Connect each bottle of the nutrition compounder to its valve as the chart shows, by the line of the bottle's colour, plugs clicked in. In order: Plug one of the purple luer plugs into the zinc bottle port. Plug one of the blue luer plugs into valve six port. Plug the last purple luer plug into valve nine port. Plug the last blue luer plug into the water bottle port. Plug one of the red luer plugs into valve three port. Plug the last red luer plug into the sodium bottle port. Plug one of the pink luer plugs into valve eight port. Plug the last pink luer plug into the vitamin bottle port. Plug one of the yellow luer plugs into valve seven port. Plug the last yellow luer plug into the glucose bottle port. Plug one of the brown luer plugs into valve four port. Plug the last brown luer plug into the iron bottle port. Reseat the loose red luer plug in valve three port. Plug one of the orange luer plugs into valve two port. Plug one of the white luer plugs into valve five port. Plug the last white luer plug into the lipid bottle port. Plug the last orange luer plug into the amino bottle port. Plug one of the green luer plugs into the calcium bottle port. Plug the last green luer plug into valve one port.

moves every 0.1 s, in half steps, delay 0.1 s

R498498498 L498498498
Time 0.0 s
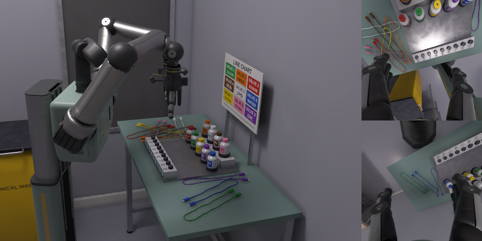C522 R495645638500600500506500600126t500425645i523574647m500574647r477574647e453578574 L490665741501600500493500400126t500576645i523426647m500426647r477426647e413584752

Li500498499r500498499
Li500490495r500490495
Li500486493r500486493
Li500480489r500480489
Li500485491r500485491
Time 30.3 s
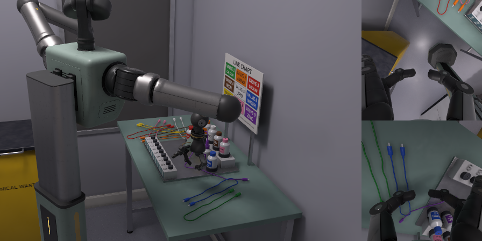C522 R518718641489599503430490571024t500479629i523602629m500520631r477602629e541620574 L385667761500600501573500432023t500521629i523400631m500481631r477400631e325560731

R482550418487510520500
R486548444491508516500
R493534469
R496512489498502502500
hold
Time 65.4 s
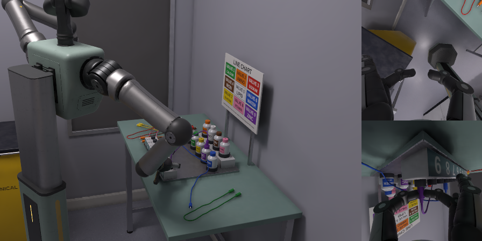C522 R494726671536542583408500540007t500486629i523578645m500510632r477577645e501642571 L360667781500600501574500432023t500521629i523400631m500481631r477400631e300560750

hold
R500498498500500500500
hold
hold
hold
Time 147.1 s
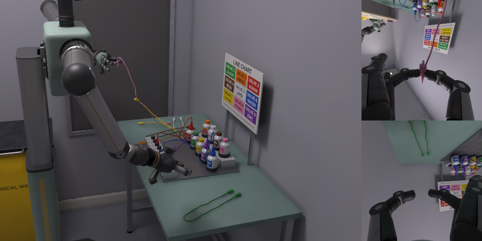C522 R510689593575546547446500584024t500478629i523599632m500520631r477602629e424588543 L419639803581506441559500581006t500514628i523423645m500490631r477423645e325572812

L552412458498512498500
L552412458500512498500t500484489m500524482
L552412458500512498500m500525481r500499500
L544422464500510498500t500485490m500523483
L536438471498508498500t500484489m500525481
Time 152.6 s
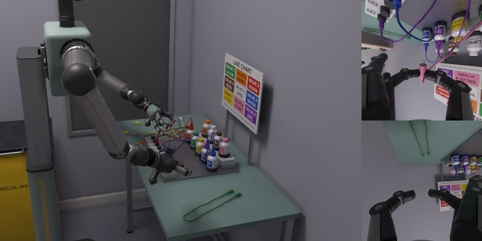C522 R510689593575546547446500584024t500478629i523599632m500520631r477602629e424588543 L496697707579542456549500587006t500514628i523423645m500490631r477422645e385657798

L505560410504494510500
L501562413506496509500
L497564415505496507500
L495558436503496506500
L494550456
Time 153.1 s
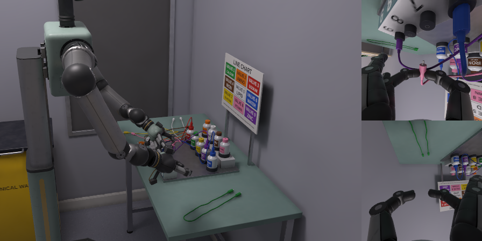C522 R510689593575546548446500584024t500478629i523599632m500520631r477602629e424588543 L497716681577551462545500589006t500514628i523423645m500490631r477422645e395671772

L495530481t500485490m500523484r500501501
L495510497t500488492i500502501m500518488r500503502
Lt500492495i500503502m500513493r500504502
Li500502501m500512493r500502501
Li500499500
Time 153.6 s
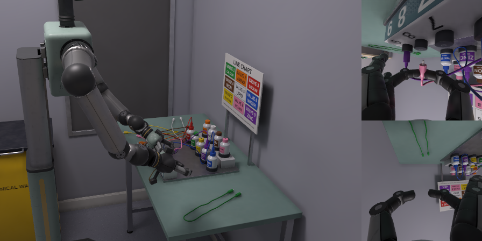C522 R510689593575546548446500584024t500478629i523599632m500520631r477602629e424588543 L497720679577551462545500590006t500514628i523424646m500490631r477425646e395673769

Lm500512493r500498499
hold
hold
hold
hold
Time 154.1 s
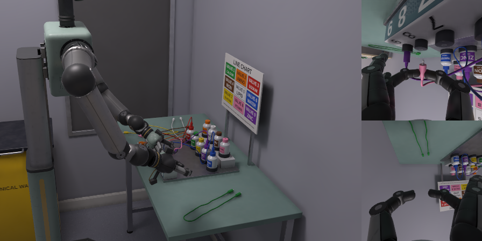C522 R510689593575546548446500584024t500478629i523599632m500520631r477602629e424588543 L497720679577551462545500589006t500514628i523423646m500490631r477423645e395673769

hold
hold
L498498500
hold
hold
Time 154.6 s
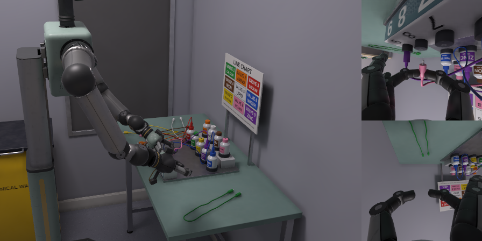C522 R510689593575546548446500584024t500478629i523599632m500520631r477602629e424588543 L497720679577551462545500589006t500514628i523423646m500490631r477423645e395673769

hold
hold
L490506500496500487500
L484514499491500473500
L484518499492500475500t500491495i500499500m500514492
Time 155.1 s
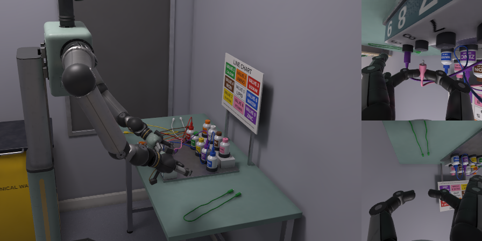C522 R510689593575546548446500584024t500478629i523599632m500520631r477602629e424588543 L496722678582542460545498589006t500514628i523423646m500490631r477423645e393674768

L490514500495500485500t500492495m500513493
L494514501m500512493
L496512501
L494508503
L490504504t500491495m500514492
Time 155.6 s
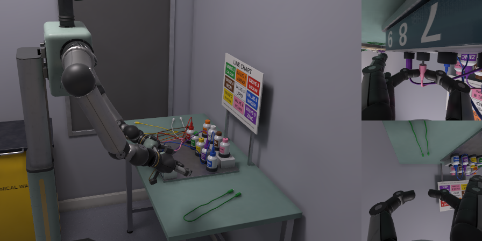C522 R510689593575546548446500584024t500478629i523599632m500520631r477602629e424588543 L495725678584535459544497590006t500514628i523422645m500490631r477423645e391675766

L489504504t500490494m500516490r500499500
L489504506500500502500t500488493m500519488
L491506506503500508500t500486491m500521485
L490506504506500513500t500485490m500523483
L490506504507502515500t500484488m500525480
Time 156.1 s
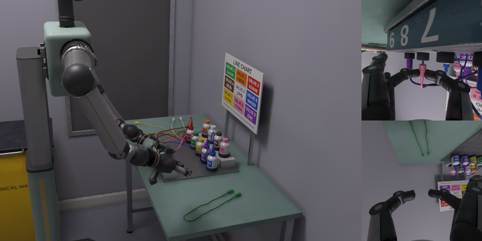C522 R510689593575546548446500584024t500478629i523599632m500520631r477602629e424588543 L493725679583540460545497590006t500514628i523422645m500490631r477422645e391675767

L491504506507502515500
L489504506506500513500
L487504506508500513500
L489504506506500509500
hold
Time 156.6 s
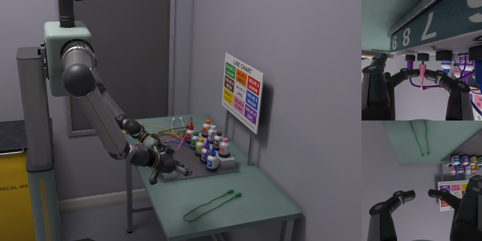C522 R510689593575546548446500584024t500478629i523599632m500520631r477602629e424588543 L493725679578550462545497589007t500514629i523422645m500489632r477422645e392674769

hold
hold
hold
L487506506
L485506507
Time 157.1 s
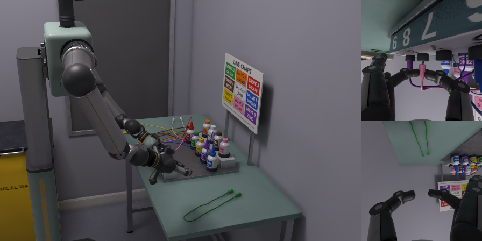C522 R510689593575546548446500584024t500478629i523599632m500520631r477602629e424588543 L493725679578550462545498589007t500514629i523422645m500489632r477422645e392674769

L485508507
L489510506
L491512506
L490514504
L490516504
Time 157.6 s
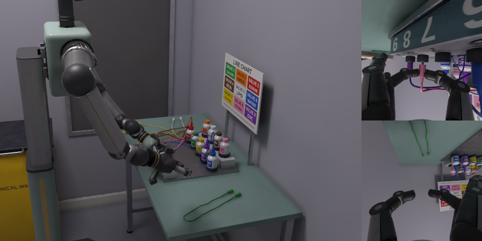C522 R510689593575546548446500584024t500478629i523599632m500520631r477602629e424588543 L492726679578550462545498589007t500514628i523422645m500489632r477422645e392674769

L490516504
L490518504
L490520504
L489518506
L489516506
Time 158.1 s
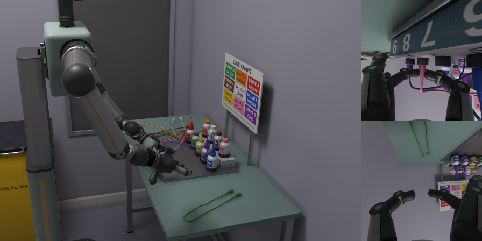C522 R510689593575546548446500584024t500478629i523599632m500520631r477602629e424588543 L492727679578550462545498589007t500514628i523422645m500489632r477422645e392674768

L490510504t500484489m500527478
L490504504
hold
L492504503
hold
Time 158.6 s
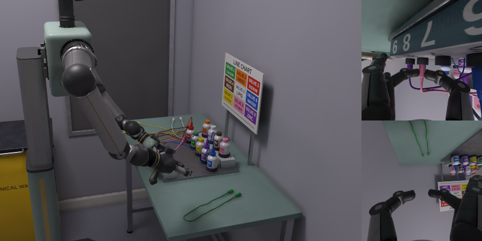C522 R510689593575546548446500584024t500478629i523599632m500520631r477602629e424588543 L492727679578550462545498589007t500514628i523422645m500489632r477422645e392674768

hold
L498498500500500500500
hold
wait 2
L496498503t500486491m500524481
Lt500494497m500511494
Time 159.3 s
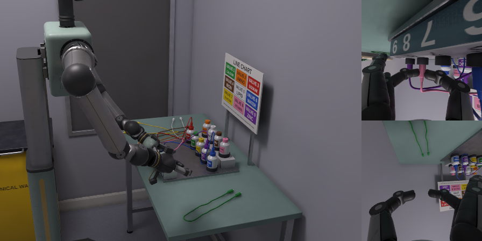C522 R510689593575546548446500584024t500478629i523599632m500520631r477602629e424588543 L492727679578550462545498589007t500514628i523422645m500489632r477422645e392674768

Lt500501500m500501500
Lm500499500
Lt500501500
Lt500501500m500499500
Lt500503500m500498500
Lt500507500i500494497m500493499r500494497
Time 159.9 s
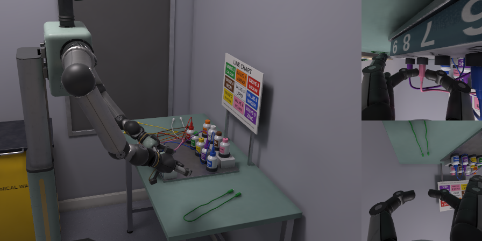C522 R510689593575546548446500584024t500478629i523599632m500520631r477602629e424588543 L492727679578550462545498589011t500516629i523422645m500487633r477422645e392674768

L498498500t500508500i500486492m500490498r500486492
Lt500505500i500483489m500494498r500481488
Lt500501500i500484489r500484489
Li500488491m500501500r500488491
Lm500501500
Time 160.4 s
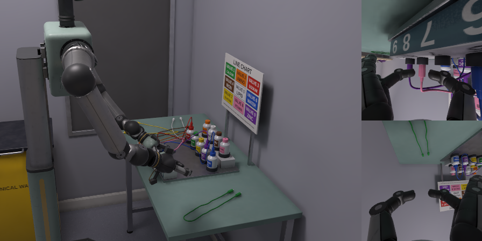C522 R510689593575546548446500584024t500478629i523599632m500520631r477602629e424588543 L492727679578550462545498589024t500521628i523403633m500480631r477402633e392674768

Li500495496r500496496
Lr500498498
Li500498498
hold
L498498500500500502500e522490508
Lr500499500e546476520
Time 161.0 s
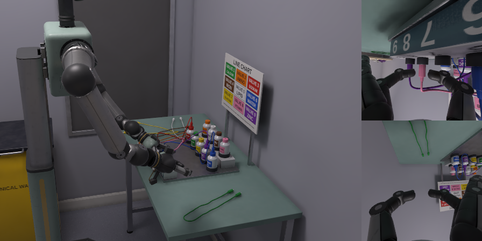C522 R510689593575546548446500584024t500478629i523599632m500520631r477602629e424588543 L492727679578550462545498589023t500521629i523398629m500480631r477398629e392674768

L498500502e557468523
Le558466520
Le558464516
L496498501e557464510
L496498501e558460506
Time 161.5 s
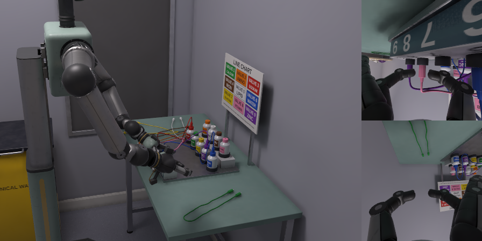C522 R510689593575546548446500584024t500478629i523599632m500520631r477602629e424588543 L492727679577551462545498589023t500521629i523398629m500480631r477397629e406666774

L496500501e557458502
Le557458498
Le556458494
L492490503506502509500e550452506
L480470512512502524500e531448529
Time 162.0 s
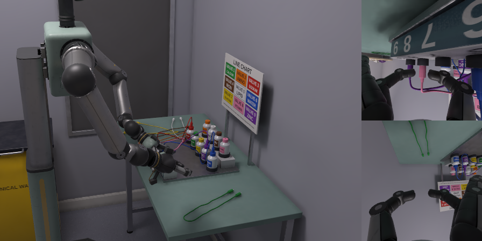C522 R510689593575546548446500584024t500478629i523599632m500520631r477602629e424588543 L492727679578551462545498589023t500521629i523398629m500480631r477397629e421655774

L474456513516502534500
L480456512516504534500
L485458509516504534500e511484506
L487460508516502534500e526482485
L482450515516504532500e543464478
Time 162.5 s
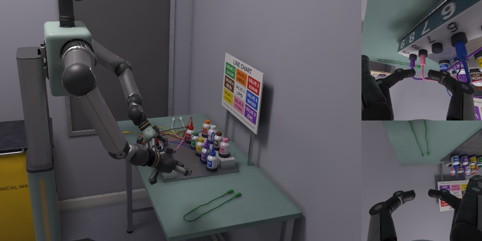C522 R510689593575546548446500584024t500478629i523599632m500520631r477602629e424588543 L487718682560574468548499588023t500521629i523398629m500480631r477397629e426645780

L472436527516508532500e556436482
L465432545516508534500e551428489
L462450576516510532500e523438518
L459468605515512530500e496450549
L460488621513514526500e475462565
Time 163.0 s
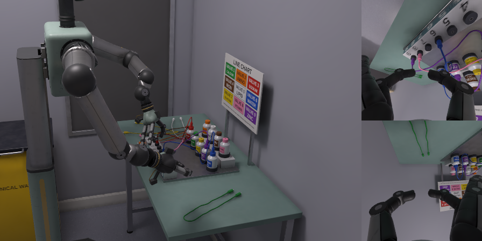C522 R510689593575546548446500584024t500478629i523599632m500520631r477602629e424588543 L480704691535591477554501584023t500521629i523398629m500480631r477397629e436631781

L462502620510514525500e471454566
L464512620510512523500e468452562
L468516617510510521500e461468558
L468522617509510519500e456480552
L466526618509510519500e457482546
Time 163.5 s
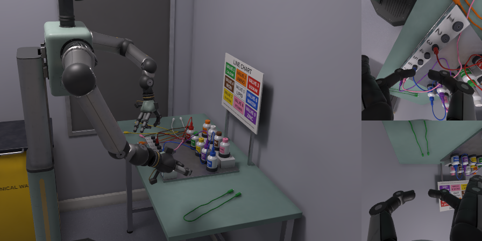C522 R510689593575546548446500584024t500478629i523599632m500520631r477602629e424588543 L469705727511598484563505577023t500521629i523398629m500480631r477397629e424619802

L466528618509510517500e466470538
L469530615509510517500e471472531
L471536613511508516500e474488523
L471542611511508516500e482498513
L470548605511510516500
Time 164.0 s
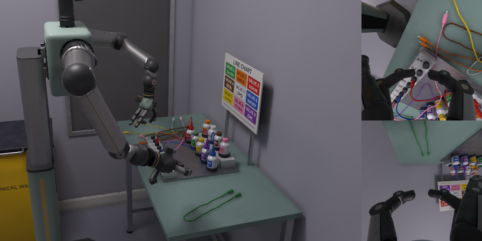C522 R510689593575546548446500584024t500478629i523599632m500520631r477602629e424588543 L462713756496600492568509573023t500521629i523398629m500480631r477397629e417614809

L474552594513510516500
L480558569510508512500
L487554541505504507500
L493532519
hold
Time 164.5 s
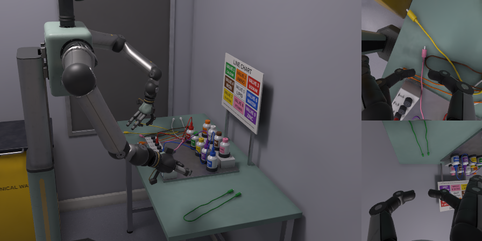C522 R510689593575546548446500584024t500478629i523599632m500520631r477602629e424588543 L456728778482598501572512568023t500521629i523398629m500480631r477397629e415618809

hold
hold
L487518504504502501500
L477540510507504505500
L477552510507504507500
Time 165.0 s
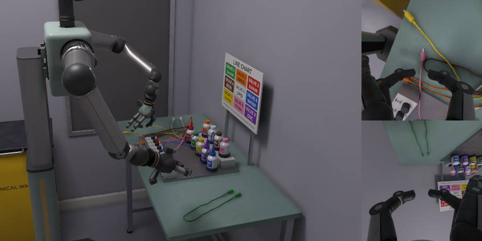C522 R510689593575546548446500584024t500478629i523599632m500520631r477602629e424588543 L455731779482598503572511568023t500521629i523398629m500480631r477397629e416619808

L483554509505502507500
L491546506503502504500
L494534503
L496520501
L498512500
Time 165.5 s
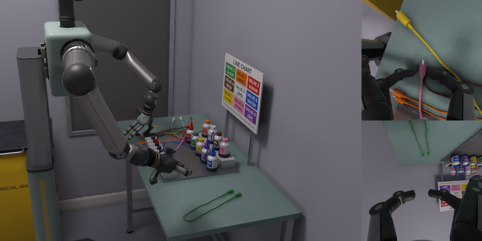C522 R510689593575546548446500584024t500478629i523599632m500520631r477602629e424588543 L451745781477597507573512567023t500521629i523398629m500480631r477397629e419627803

hold
L496504501500500500500
Lt500501502
Lt500502502
Lt500502503
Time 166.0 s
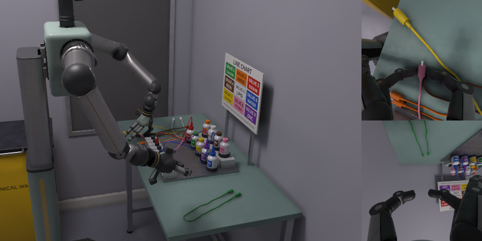C522 R510689593575546548446500584024t500478629i523599632m500520631r477602629e424588543 L451745781478597508573512567022t500520627i523398629m500480631r477397629e419627803

hold
Lm500501500
L496504499t500498502m500504500
L494506499t500496501m500505500
Lm500505500
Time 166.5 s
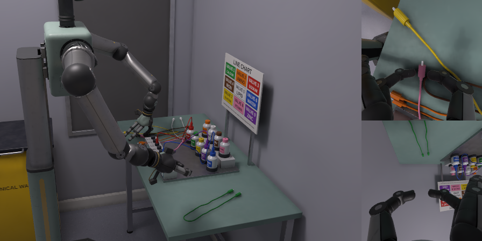C522 R510689593575546548446500584024t500478629i523599632m500520631r477602629e424588543 L451745781478597508573511567021t500520628i523398629m500481631r477397629e419627803

Lt500502501m500505500
L491506497m500505500
Lm500505500
L494504499m500505500
L494500501m500505500
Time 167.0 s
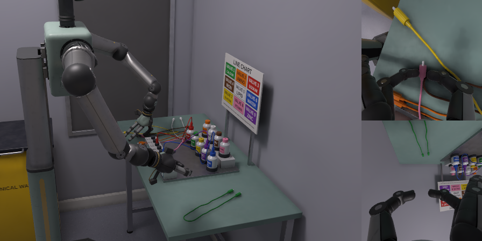C522 R510689593575546548446500584024t500478629i523599632m500520631r477602629e424588543 L451745781478597508573511567013t500519627i523398629m500489631r477397629e419627803

Lm500505500
L496500501m500505500
Lt500498501m500502499
Lt500495499i500501501m500505496r500502502
Lt500494499i500502502m500505496r500503503
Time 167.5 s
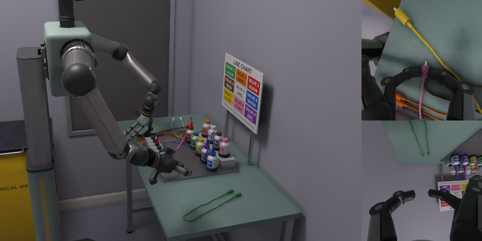C522 R510689593575546548446500584024t500478629i523599632m500520631r477602629e424588543 L451745781478597508573512567008t500520628i523398629m500494631r477397629e419627803

hold
L494496501i500503503m500506497
L494486501t500495499i500504503m500508496r500502502
L496470501t500494498i500505504m500509495
L498456500t500493497i500505504m500510494r500502502
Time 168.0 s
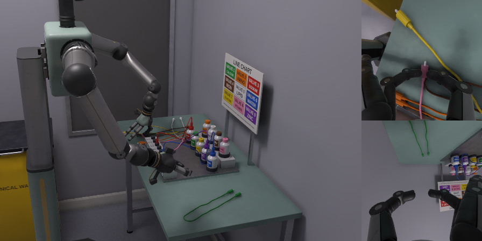C522 R510689593575546548446500584024t500478629i523599632m500520631r477602629e424588543 L451744781477597507573512567007t500518629i523401632m500493631r477400632e418626803

L498464500
L498484502t500492496i500504503m500512493r500502501
hold
Lt500491496i500503502m500513492r500501500
L498498500i500503502m500514491
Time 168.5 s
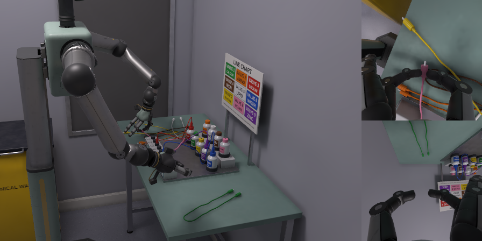C522 R510689593575546548446500584024t500478629i523599632m500520631r477602629e424588543 L451737781477597507573512567007t500518629i523407637m500493631r477406637e417623806

L500474498492496489500t500490495m500515490r500497498
L505440495481492473500e429456561
L509412492473490460500t500489494i500502501m500517489r500497498
L512400488467488453500
L522394476465484449500i500503502m500518487
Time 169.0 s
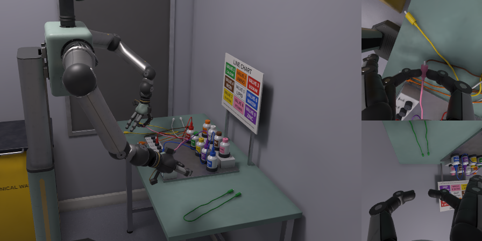C522 R510689593575546548446500584024t500478629i523599632m500520631r477602629e424588543 L453726779494600496572507569007t500517629i523410638m500493632r477405636e404615816

L530400464465482453500t500488493m500519486r500501500
L544410448468482457500
L555424433471484460500t500487492i500502501m500520485r500501501
L560434425473484464500i500502501r500505503
L561438420473484464500t500486491i500503501m500521484r500506504e498508498
